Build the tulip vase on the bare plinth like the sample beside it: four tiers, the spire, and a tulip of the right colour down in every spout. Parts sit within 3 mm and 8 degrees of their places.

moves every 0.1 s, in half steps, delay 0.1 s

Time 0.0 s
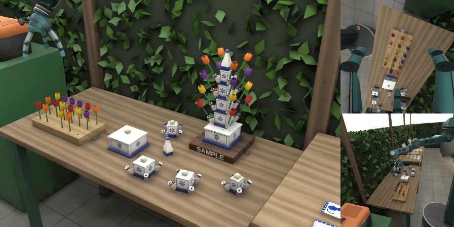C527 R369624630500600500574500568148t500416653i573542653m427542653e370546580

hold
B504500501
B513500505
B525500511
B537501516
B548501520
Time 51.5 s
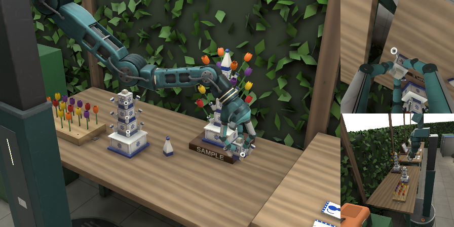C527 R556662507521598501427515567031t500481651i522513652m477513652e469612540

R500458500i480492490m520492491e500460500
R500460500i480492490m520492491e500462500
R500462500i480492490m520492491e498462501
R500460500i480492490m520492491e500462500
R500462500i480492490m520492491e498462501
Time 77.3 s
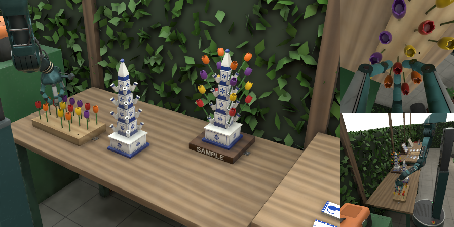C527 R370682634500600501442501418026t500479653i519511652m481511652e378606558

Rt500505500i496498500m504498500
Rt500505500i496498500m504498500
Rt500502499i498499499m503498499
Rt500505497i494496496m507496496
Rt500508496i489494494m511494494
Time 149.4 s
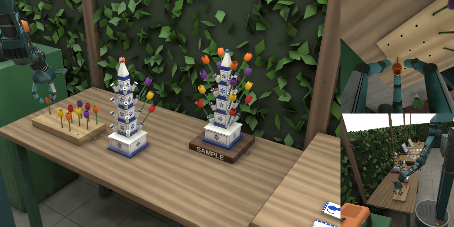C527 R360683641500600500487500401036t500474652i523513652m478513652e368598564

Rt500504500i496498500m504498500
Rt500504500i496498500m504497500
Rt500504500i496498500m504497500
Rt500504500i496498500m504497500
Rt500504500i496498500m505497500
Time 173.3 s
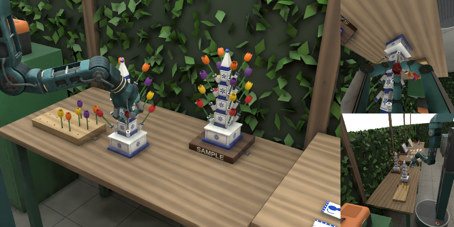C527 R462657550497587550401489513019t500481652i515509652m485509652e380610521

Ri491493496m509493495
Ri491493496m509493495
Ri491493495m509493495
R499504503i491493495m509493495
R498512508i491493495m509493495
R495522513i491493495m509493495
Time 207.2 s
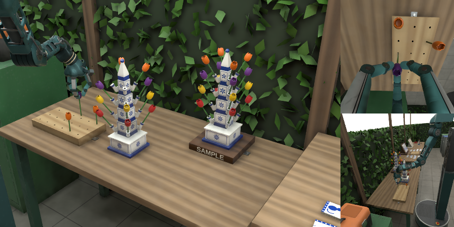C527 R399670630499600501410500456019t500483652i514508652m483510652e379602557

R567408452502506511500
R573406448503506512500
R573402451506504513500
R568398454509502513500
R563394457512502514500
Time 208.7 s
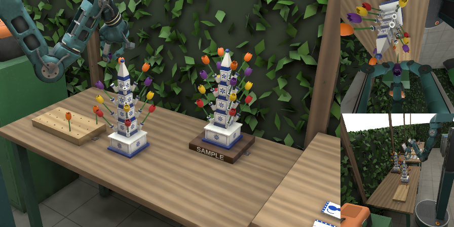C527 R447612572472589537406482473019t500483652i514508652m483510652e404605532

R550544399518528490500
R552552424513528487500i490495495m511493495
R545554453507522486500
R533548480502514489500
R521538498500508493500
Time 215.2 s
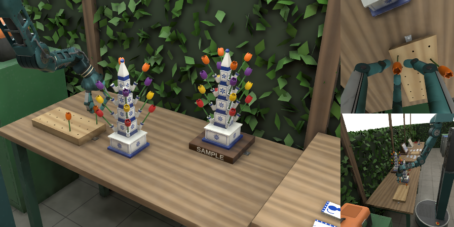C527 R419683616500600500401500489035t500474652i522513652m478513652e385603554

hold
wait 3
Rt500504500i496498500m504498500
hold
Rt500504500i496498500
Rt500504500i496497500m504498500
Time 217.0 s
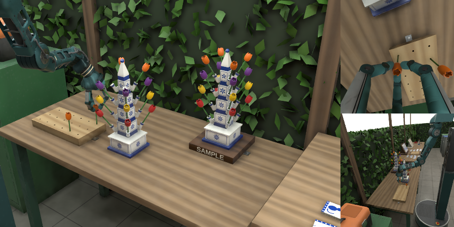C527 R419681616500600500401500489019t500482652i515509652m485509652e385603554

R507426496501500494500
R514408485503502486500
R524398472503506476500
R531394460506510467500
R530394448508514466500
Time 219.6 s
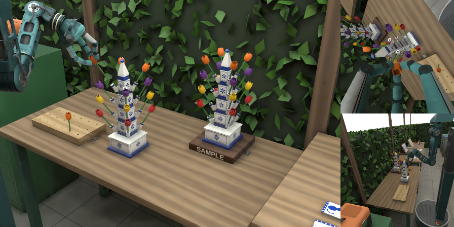C527 R430614576551585511417546532019t500482652i515509652m485509652e377610522

R517530503499500498500
R518532502
R517532503
R514524503
R508514502
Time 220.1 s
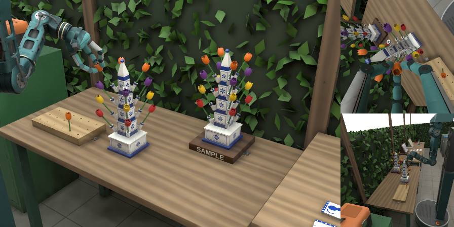C527 R434622577552585509418547532019t500482652i515509652m485509652e376610519

R503506501
hold
hold
R500500500
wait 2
Rt500504499i495497498m505497498
Rt500499500i499500500m501500500
Ri501500500m499500500
Rt500498500i501501500m499501500
Rt500498500i502501500m498501500
Rt500497500i502501500m498501500
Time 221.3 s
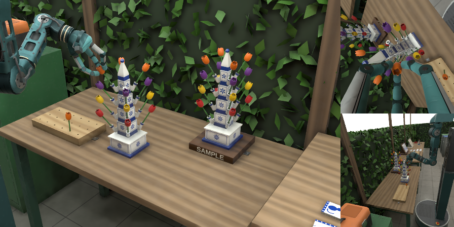C527 R435624577553585509418548532022t500480652i516509652m483510652e376610519

Rt500495500i506503500m495503500
Rm495503500
Rt500497500
hold
R497494499t500499500
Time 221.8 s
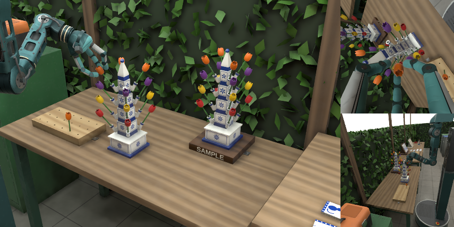C527 R435624577553585509418548532034t500475652i522513652m478513652e376610519

R489486498
R478476500501500502500
R465468502501498502500
R453478512502494506500
R440504533502488513500
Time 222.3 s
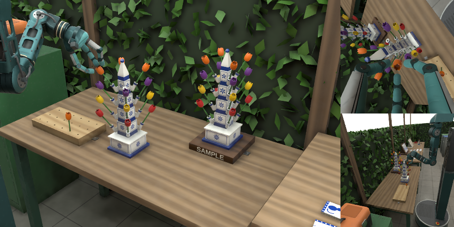C527 R431619577552585510418547532036t500474652i522513653m478513652e376610520

R435540546500482522500
R433574550496478527500
R438594547491478530500
R443606544489480529500
R443608541487482528500
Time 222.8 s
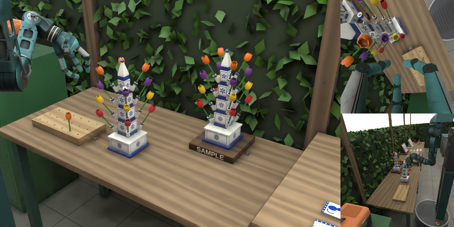C527 R414632588533593514406531517036t500474652i522513653m478513652e377610522

R442608539485484527500
R442608539485486527500
R442608539486486526500
R451604531488488522500
R468596517493492514500
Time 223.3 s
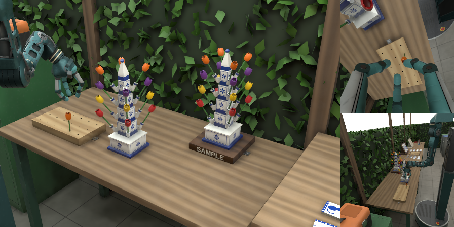C527 R398662598508600504400508500036t500474652i522513653m477513652e376610530

R483582507497496509500
R494562502
R500542500
R500524500
R500512500500498500500
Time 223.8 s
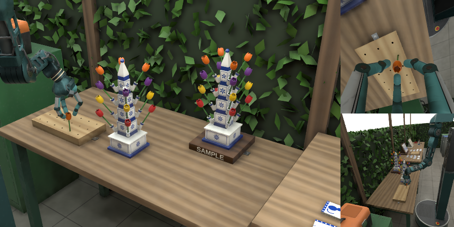C527 R393682601500600500400500496036t500474652i522513653m477513652e376609536

hold
R502500499500500500500
hold
hold
R500500500
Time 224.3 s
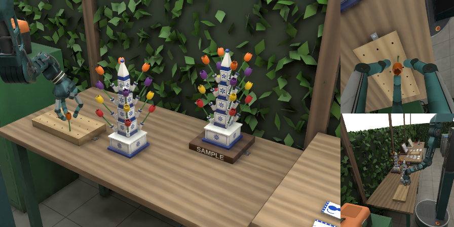C527 R393683601500600500400500496036t500474652i522513653m478513652e376609536

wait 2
Rt500504500i496497500m504498500
hold
Rt500504500i495497500m504498500
Rt500504500i495497500m504498500
Rt500504500i495497500m504498500
Rt500504500i495497500m504498500
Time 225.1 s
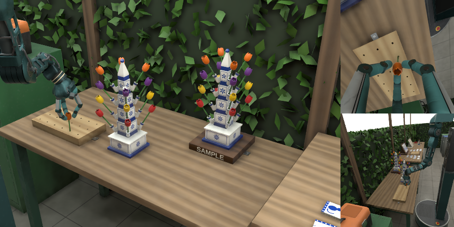C527 R393683601500600500400500496025t500479652i517510653m482511652e376609536

Rt500505500i498499500m504498500
Rt500502499i496498498m504498498
Rt500505497i491495495m508495496
Rt500508496i488493493m511494494
R500494500t500508496
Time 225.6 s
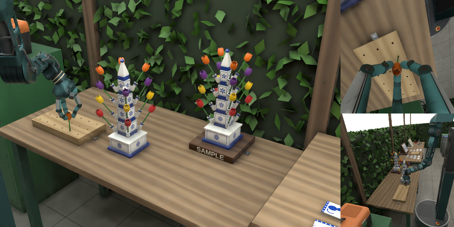C527 R393683601500600500400500496020t500481652i515509653m484509653e376609536

R500482500
R500462500
R502440499
R513420494507504503500
R529406485516510506500
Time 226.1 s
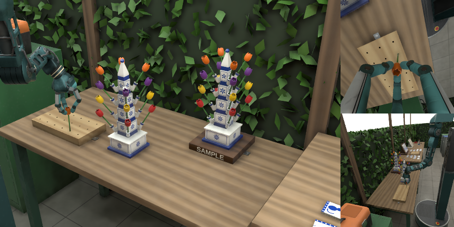C527 R393675601500600500400500496019t500482652i514508652m484509652e376609534

R546398479525512505500
R558394478530508501500
R566394480532506500500
R568394479532504500500
R570396475532504500500
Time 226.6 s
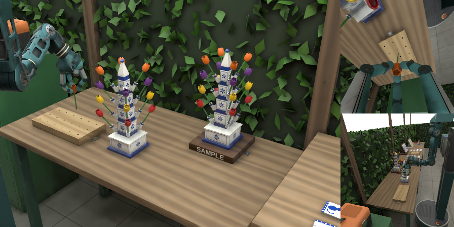C527 R405648597497597523400497503019t500482652i514508652m484509652e377610522

R574400467531504503500
R574408460529502507500
R574418455527502508500
R575428450526502509500
R573438444526502509500
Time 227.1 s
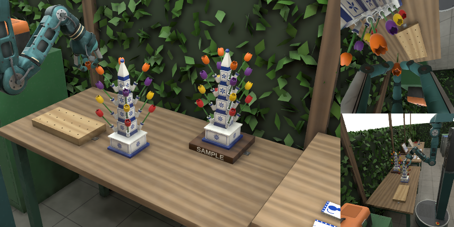C527 R424622588494587549400491504019t500482652i514508652m484509652e376610520

R573448434522504507500
R577456421518506505500
R580466412511508505500
R582478406502512506500
R577494414490514507500
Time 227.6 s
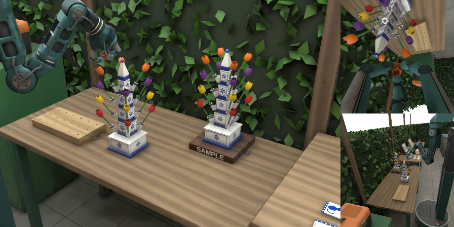C527 R444609570491576564401484505019t500482652i514508652m484509652e387610523

R570508429480516506500
R554518454476516504500
R534522479478514503500
R518520498484508501500
R506514506
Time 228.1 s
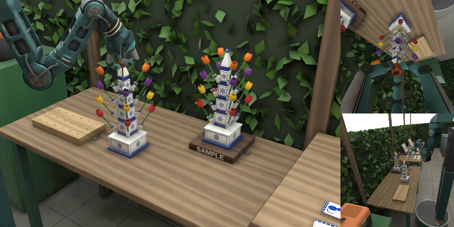C527 R460611553494584553404481521019t500482652i514508652m484509652e401607522

R501508504
hold
R500502500
hold
hold
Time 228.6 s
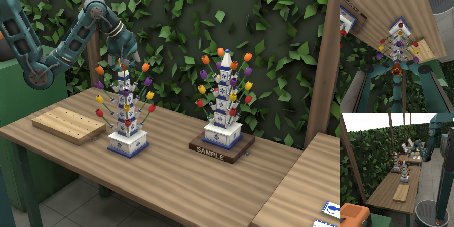C527 R461613554495586551404481522019t500482652i514508652m484509652e400607523

hold
R498508504503500501500
R497518509
R496528515
R495532518
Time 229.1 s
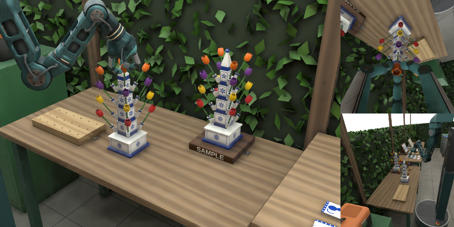C527 R461616555495585552404481522019t500482652i514508652m484509652e399607523

R496532519
R498530518
R497524514
R498514508
R499506503
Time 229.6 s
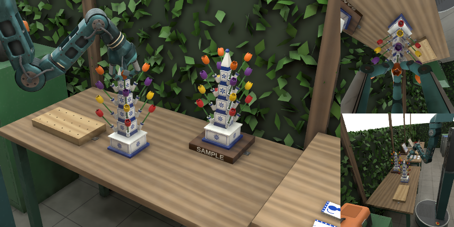C527 R460623560495586552404481522019t500482652i514508652m484509652e393609524

hold
hold
hold
Ri490494495m510493494
hold
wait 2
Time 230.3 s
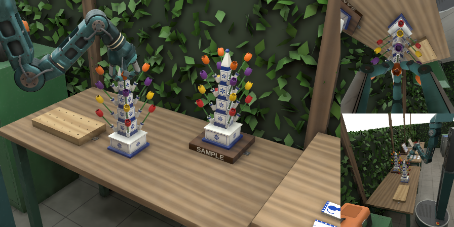C527 R460624560495586552404481522019t500482652i514508652m484509652e393609524

Rt500503499i495497498m505497498
Rt500499500i499500500m500500501
Ri501500500m499500500
Rt500499500i501501500m499501500
Rt500498499i502501499m498501499
Rt500497500i502501500
Rt500491500i509505500m493504500
Rt500486500i513508500m488507500
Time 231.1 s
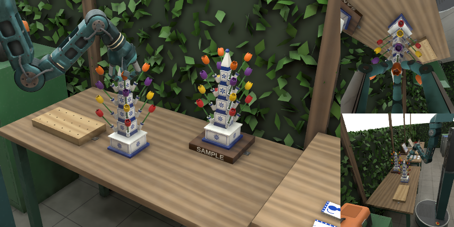C527 R460624560495585552404481522025t500478652i517510652m482510652e393609524

Rt500488501i513507500m488507501
hold
Rm496502500
Rt500499500
R501496497
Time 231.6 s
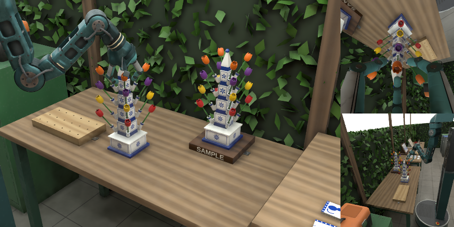C527 R460624560495585552404481522054t500464653i530518653m469518653e393609524

R500488490
R503472476
R506456459
R511446437
R513444416
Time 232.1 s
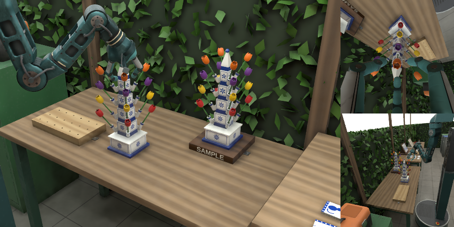C527 R460618555495585552404481522055t500464653i531518653m469518652e396608523

R514450411
R512460422
R507472442
R504482463
R502490482
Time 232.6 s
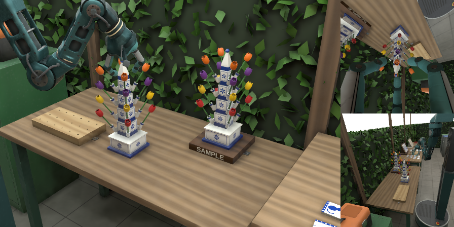C527 R464607535495585552404481522055t500464653i531518653m469518652e407604516

hold
hold
R500500500
hold
hold
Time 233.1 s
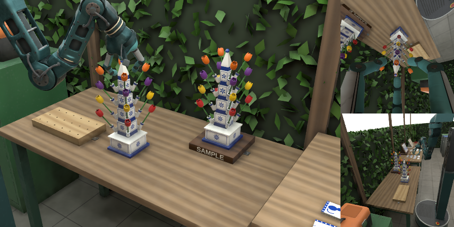C527 R464605532495585552404481522055t500464653i531518653m469518652e409604514

hold
hold
hold
hold
hold
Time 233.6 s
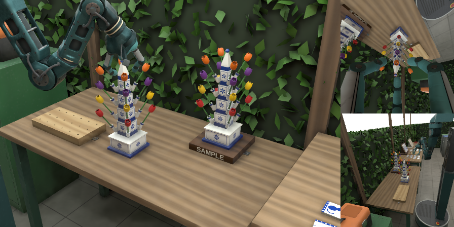C527 R464605532495585552404481522055t500464653i531518653m469518652e409604514

done
